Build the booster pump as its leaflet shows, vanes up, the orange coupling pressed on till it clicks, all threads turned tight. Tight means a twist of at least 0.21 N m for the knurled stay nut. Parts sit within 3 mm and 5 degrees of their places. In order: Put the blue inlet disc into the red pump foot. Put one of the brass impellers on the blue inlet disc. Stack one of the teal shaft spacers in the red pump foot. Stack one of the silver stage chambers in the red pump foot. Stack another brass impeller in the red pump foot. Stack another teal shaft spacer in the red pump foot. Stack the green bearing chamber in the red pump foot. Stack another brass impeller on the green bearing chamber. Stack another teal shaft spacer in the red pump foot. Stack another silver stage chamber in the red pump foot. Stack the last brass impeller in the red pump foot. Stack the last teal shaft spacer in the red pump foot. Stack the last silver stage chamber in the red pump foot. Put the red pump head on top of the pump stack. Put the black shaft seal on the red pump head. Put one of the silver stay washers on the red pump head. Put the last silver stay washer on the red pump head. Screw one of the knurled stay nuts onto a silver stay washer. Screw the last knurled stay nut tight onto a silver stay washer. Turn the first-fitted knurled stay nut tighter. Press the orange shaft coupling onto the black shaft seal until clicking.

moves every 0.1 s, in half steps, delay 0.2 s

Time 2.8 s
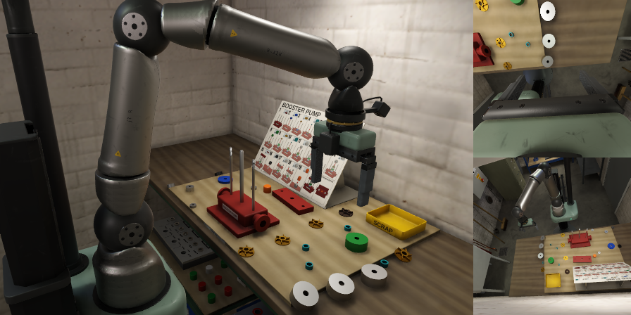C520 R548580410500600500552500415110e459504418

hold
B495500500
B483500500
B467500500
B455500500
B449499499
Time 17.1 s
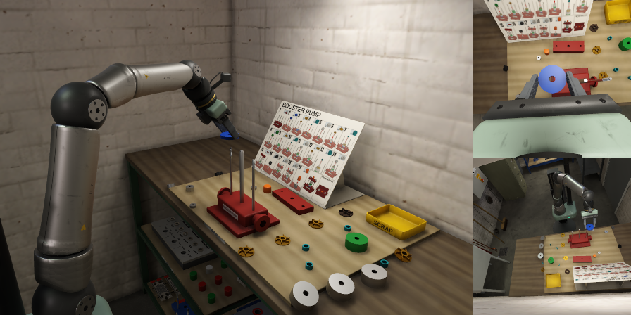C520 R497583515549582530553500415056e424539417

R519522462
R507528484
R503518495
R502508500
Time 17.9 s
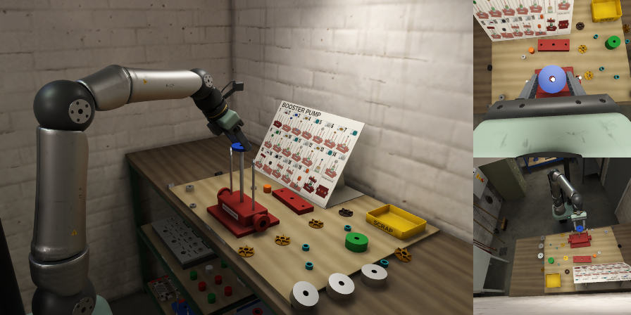C520 R503588503549582530553500415056e422537411

hold
R500502498
R500506498
R500512498
R500516500
R500520500
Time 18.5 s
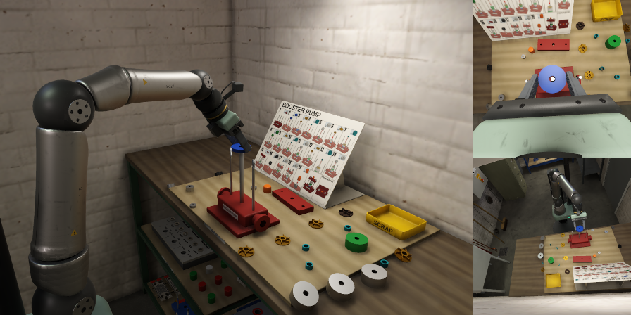C520 R503589503549582530553500415056e422537411

R500530500
R500546500
R500564500
R500578500
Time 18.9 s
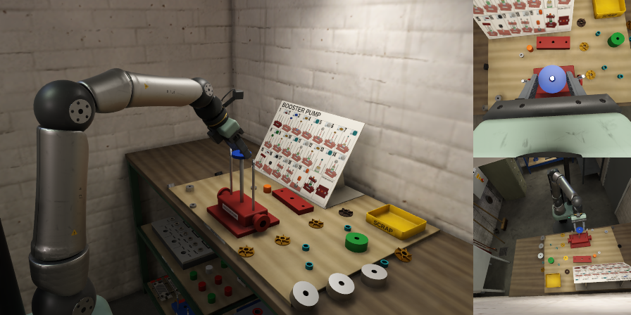C520 R503596503549582530553500415056e423538412

R500586500
R500588500
R500586500
R498578498
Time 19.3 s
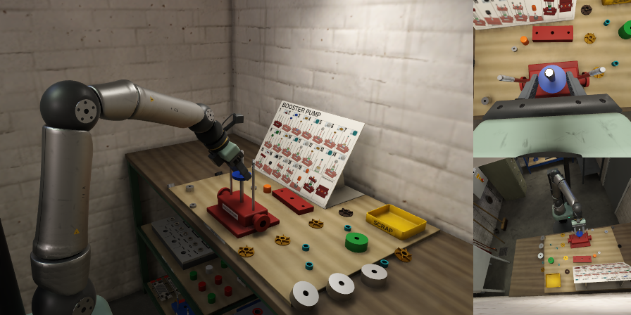C520 R503615503549582530553500415056e425538415

R498566500
R500546500
R500528500
hold
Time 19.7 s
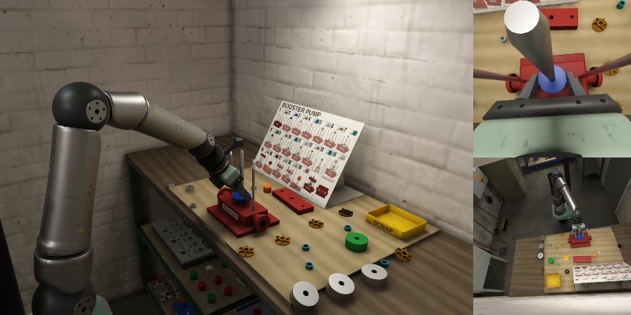C520 R503630503549582530553500415056e427540420

R500502500
hold
hold
R500500500500500500514
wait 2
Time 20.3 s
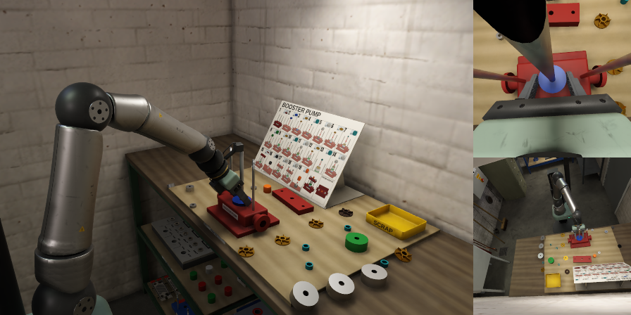C520 R503631503549582530553500415056e427540421

hold
R496494499
R491484494
R485472485
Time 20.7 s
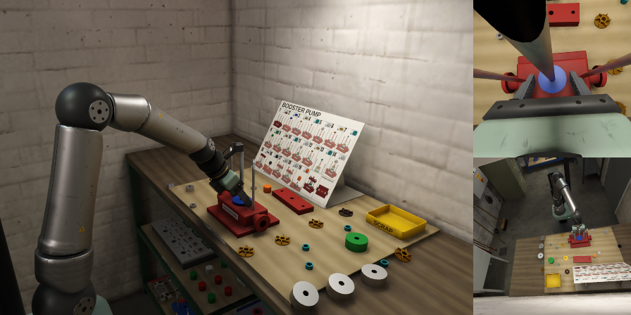C520 R503631503549582530553500415070e427540420

R479462476500498500500
R482470459500492500500
R496490438500486500500
R508508425500482500492
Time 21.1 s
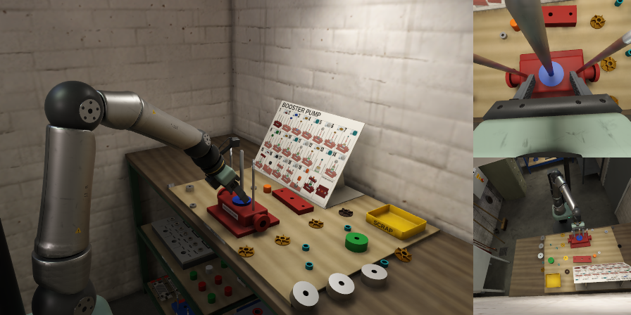C520 R499624498548582531554500416070e423538412

R514518416500478500500
R515522411500478500500
R515522411498478500500
R516522415498476500500
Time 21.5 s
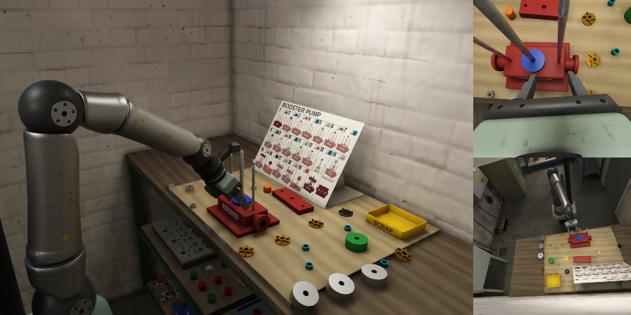C520 R501626481543582538566500425062e418536401

R515522420500478500500
R513518432500482500500
R507512454500486498500
R505506475500492498500
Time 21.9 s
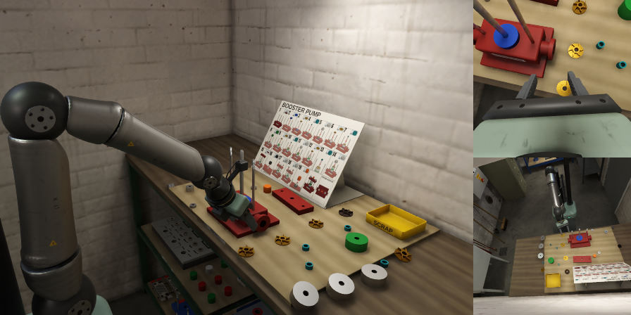C520 R504631462536582545577501436062e417536395

R502502489
hold
R500502500498500500500
hold
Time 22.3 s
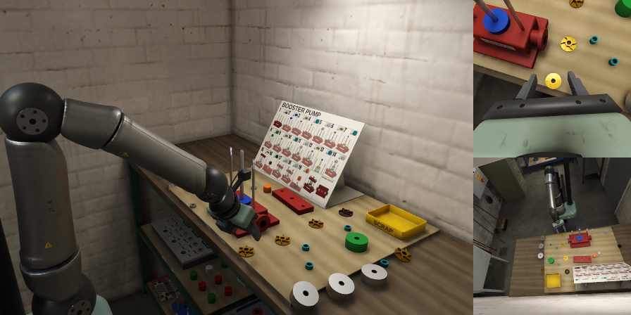C520 R505632457535581546580500440062e417536395

R500500502
hold
hold
hold
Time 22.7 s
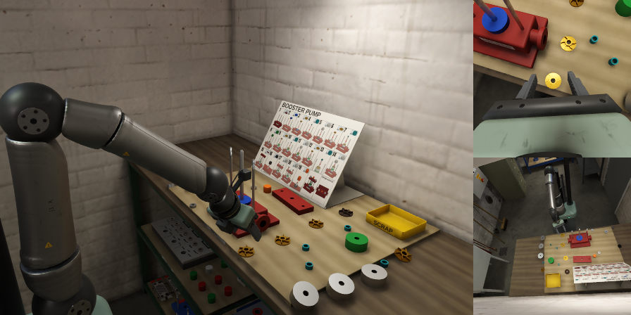C520 R505632457535582546580500440062e417536395

R500514500
R500528500
R500542500
R500550498
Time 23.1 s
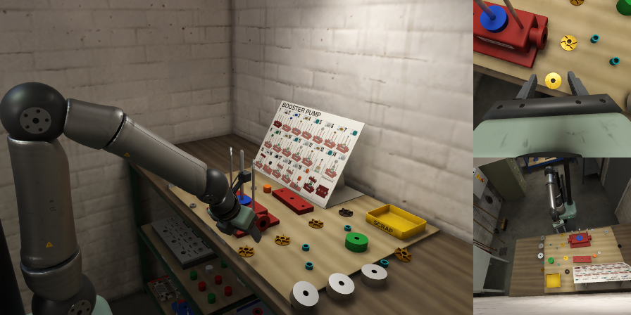C520 R505635458535582546580500440062e418536397

R500542500
R500526500
R500514500
hold
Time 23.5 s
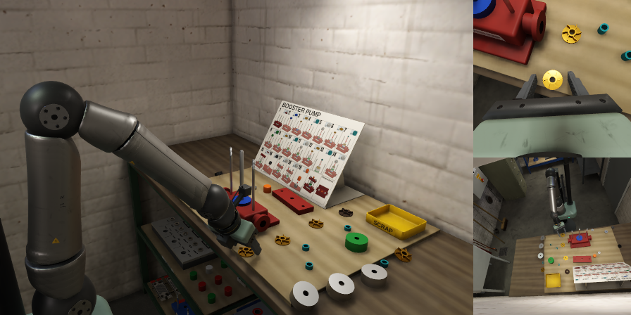C520 R505644457535582546580500440062e423536402

hold
hold
R500500500500500500478
hold
hold
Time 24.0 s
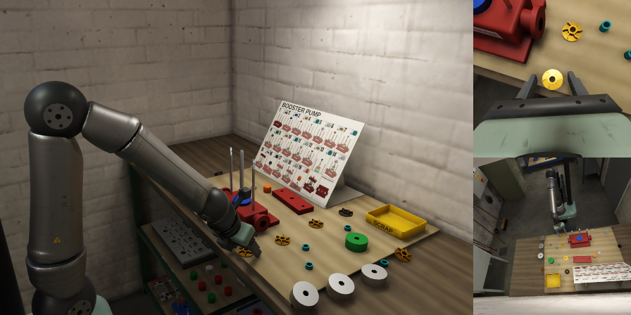C520 R505645457535582546580500440058e423537402

hold
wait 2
R500484500
R500464502
R500438508500502500500
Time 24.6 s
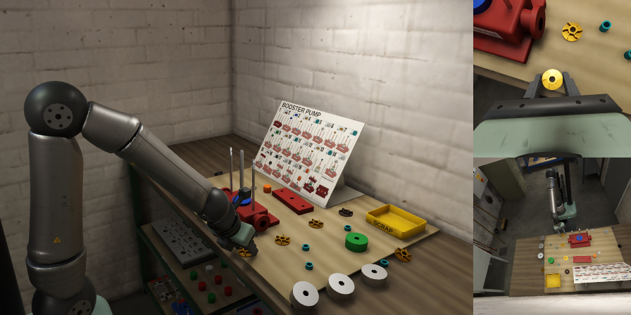C520 R505643457535582546580500440042e422536402

R499418516500504500500
R497406527500506500500
R499402537500510500500
R500402541500510500500
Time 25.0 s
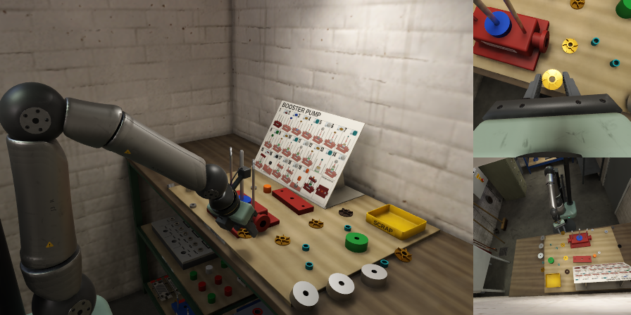C520 R505626461536582545578500438042e415536394

R498402543500510500500
R497404547500512502500
R497406549502512502500
R498410555502512500500
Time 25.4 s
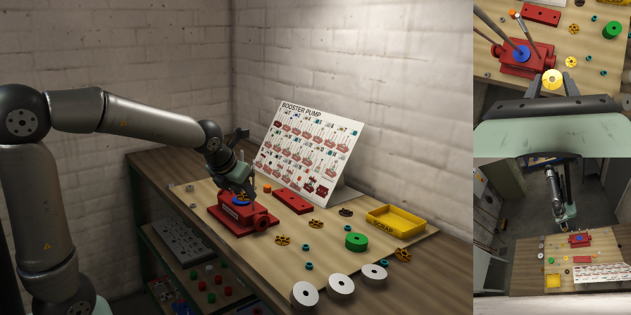C520 R505604471539582541573500432042e412536392

R498414562500514500500
R496430574500518500500
R496450584500520500500
R497478588500520500500
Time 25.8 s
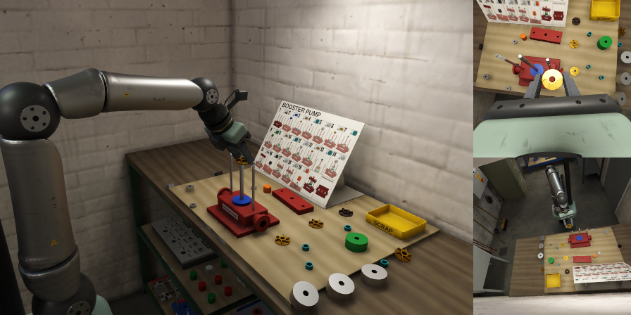C520 R504586485544582537565500424042e415536398

R498506582502520500500
R497522558502514498500
R497524529
R500516508502502500500
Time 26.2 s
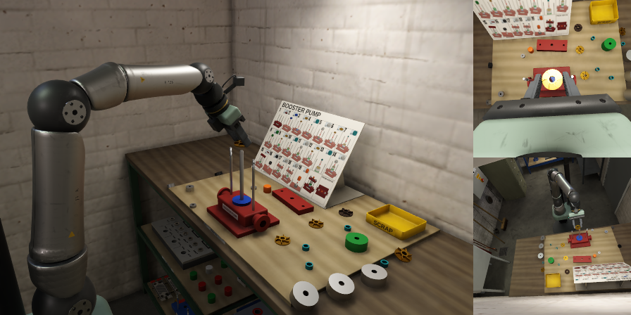C520 R503585502549582530553500415042e423537410

R500508500
R500504498
hold
hold
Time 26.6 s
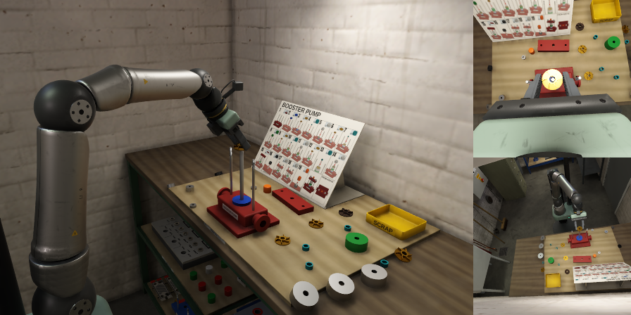C520 R503588503549582530553500415042e423537410

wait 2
R500508500
R502516500498500500500
R502520500
R500524500
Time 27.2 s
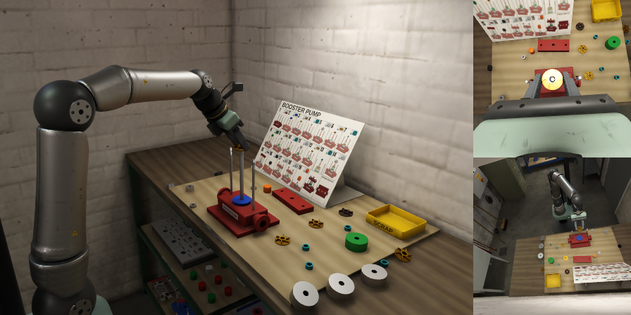C520 R503589503549582530553500415042e423537411

R498538500
R500554500
R500570500
R500582500
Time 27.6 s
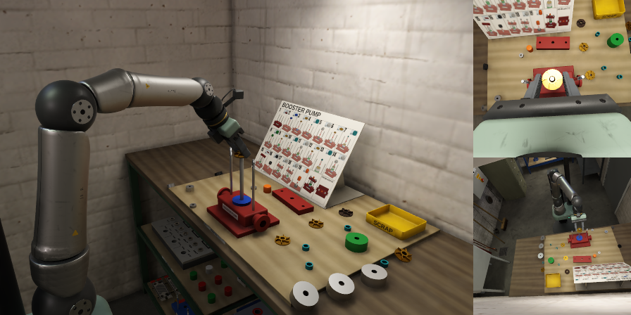C520 R503596503549582530553500415042e424538411

R500590500
R500588500
R498578500
R498568500
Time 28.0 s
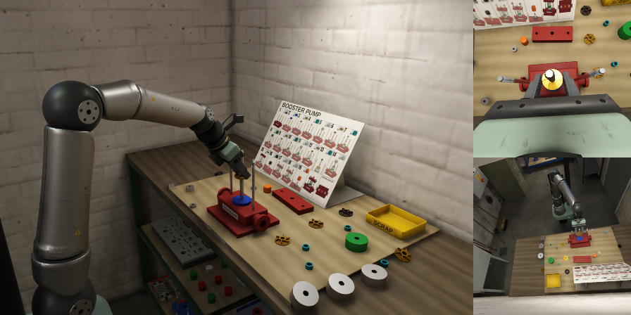C520 R504615503549582530553499415042e426539415

R500546500
R500528500
hold
hold
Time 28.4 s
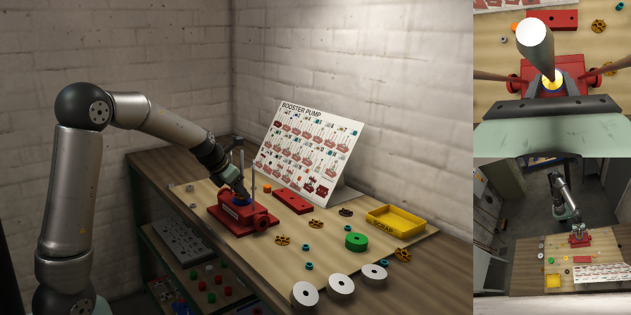C520 R504628503549582530553499415042e428540419

R500500500
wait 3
R500500498500500500514
hold
R500500500
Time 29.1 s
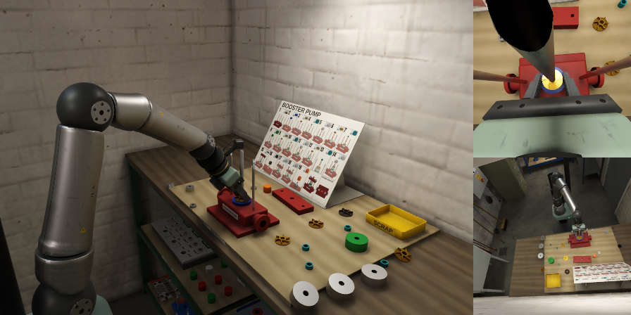C520 R503629503549582530553500415042e428540419

hold
R496494499
R491484494
R483470485
R479458474
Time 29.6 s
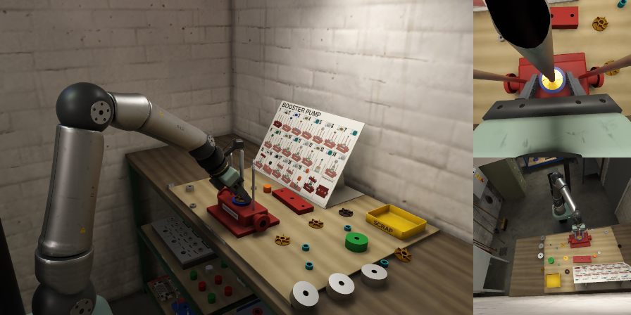C520 R503628502549582530553500415056e427539418

R487462456
R506478436
R526494422500500500481
R539504417
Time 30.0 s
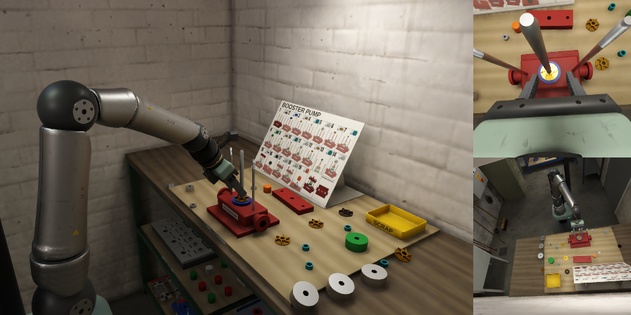C520 R500620495549582530553500415056e422537408

R552510421
R561514425
R569518434
R577520444
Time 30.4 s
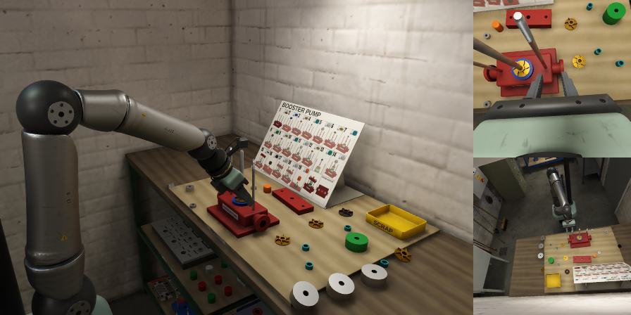C520 R509621477549582530553500415037e420536403

R585524453
R588526461
R586528471500500500500
R584526480
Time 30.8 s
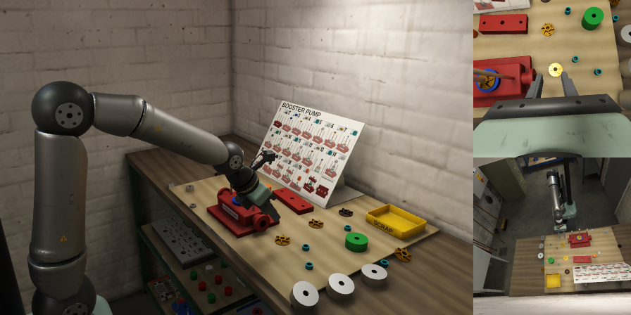C520 R527626464549582530553500415037e430538407

R569522487
R545514491
R524506495
hold
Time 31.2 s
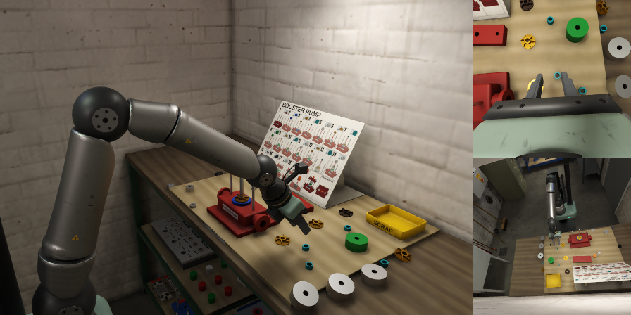C520 R544631460549582530553500415037e442542411

R500500500
hold
hold
hold
R500514500
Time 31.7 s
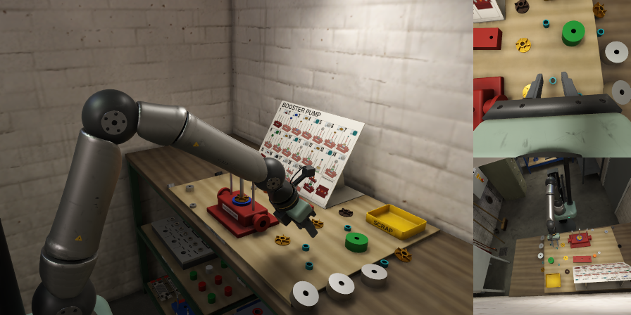C520 R545632460549582530553500415037e443542411

R500530500
R500544500e517508513
R500550500
R498542500
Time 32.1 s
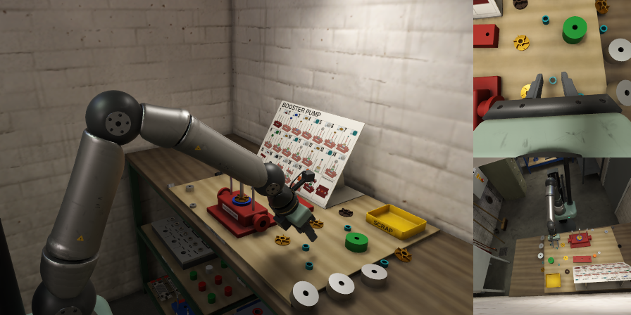C520 R545638460549582530553500415037e445543413

R500528498
R500512500
R500504500
hold
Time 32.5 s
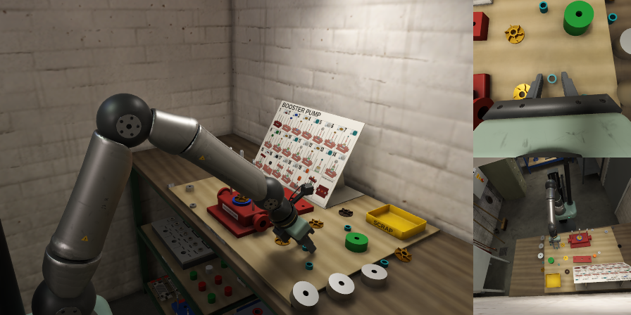C520 R545644460549582530553500415037e448544414

hold
R500500500500500500477
hold
hold
hold
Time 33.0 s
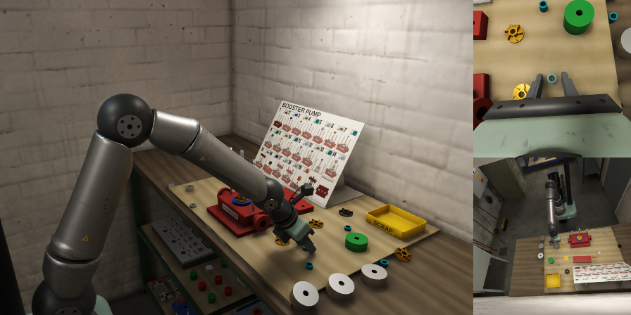C520 R545644460549582530553500415018e448544414

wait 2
R500486502
R498466502
R491442508
R486422513
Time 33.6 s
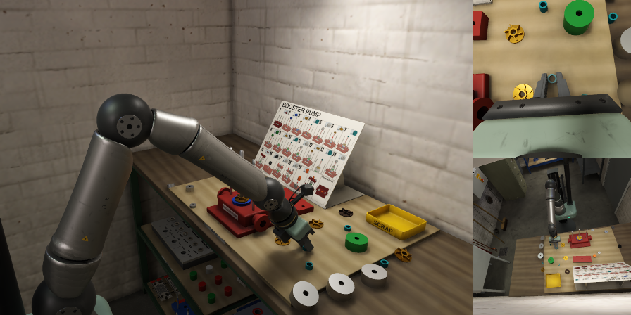C520 R545642460549582530553500415018e446543414

R478410523
R469408530
R464408537
R462408538
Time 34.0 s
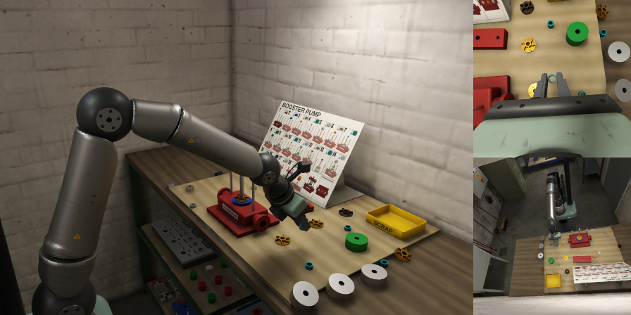C520 R541625464549582530553500415018e436540412

R462410538
R461412540
R458414545
R452418548
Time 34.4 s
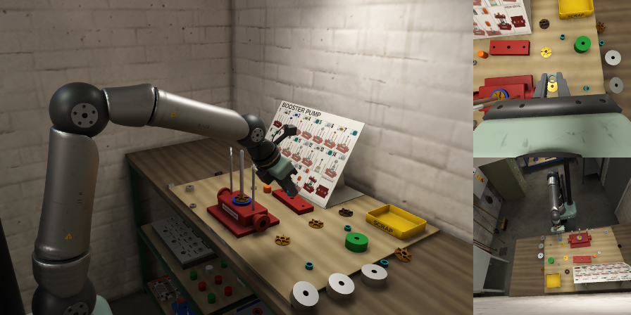C520 R533604472549582530553500415018e428538408

R447428553
R442438560
R437458565
R432478570
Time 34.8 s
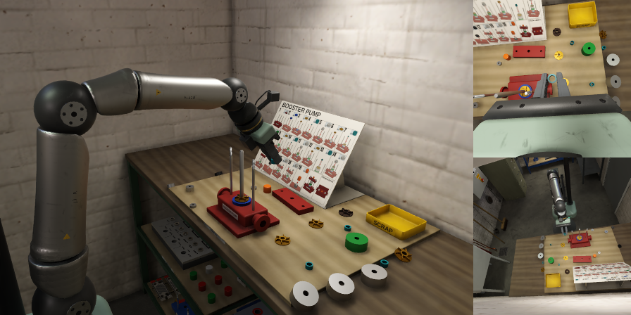C520 R522587484549582530553500415018e424537407

R434498568
R442514560
R461522540
R479524520
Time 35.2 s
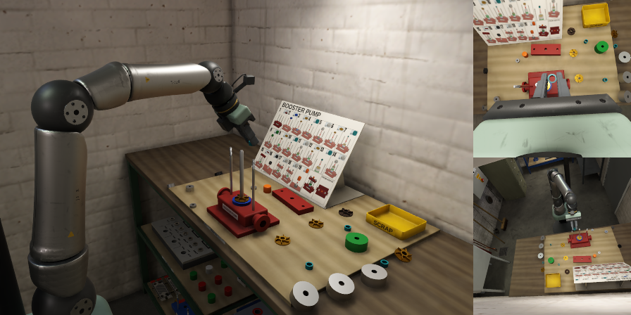C520 R507583498549582530553500415018e422537410

R493516507
R498508502
R500504500
hold
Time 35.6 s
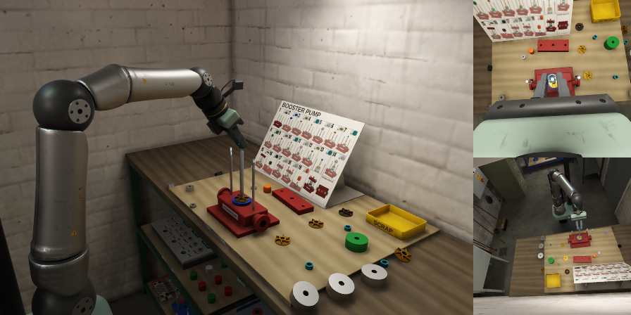C520 R503587503549582530553500415018e422537411

hold
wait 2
R500508500
R498516498
R498520498
